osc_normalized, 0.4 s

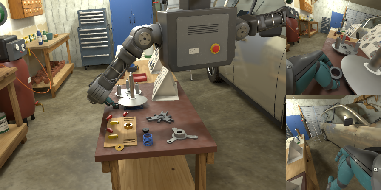R 509 -393 315, 56 36 -75, 53 -85 0, 34, tips 15 13 110, 16 81 111, 6 44 75, -10 40 66. L 506 350 21, 6 -70 -71, -100 -8 -1, 24, tips 15 -18 124, 15 -70 125, 6 -43 72, -10 -40 64. Base. Camera -1190 549 704, 91 -21 -34, -25 -97 -6

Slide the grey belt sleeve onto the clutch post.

[0.000, 0.000, 0.000, 0.000, 0.000, 0.000, 0.30, 0.000, 0.000, 0.000, 0.000, 0.000, 0.000, 0.000, 0.000, 0.000, 0.000, 0.000, 0.000, 0.004, 0.041, 0.020, 0.000, 0.000, 0.000, 0.81, -0.002, -0.023, -0.003, 0.003, 0.026, -0.008, 0.001, -0.001, -0.029, 0.000, 0.000, -0.029, 0.000, 0.000, 0.000]
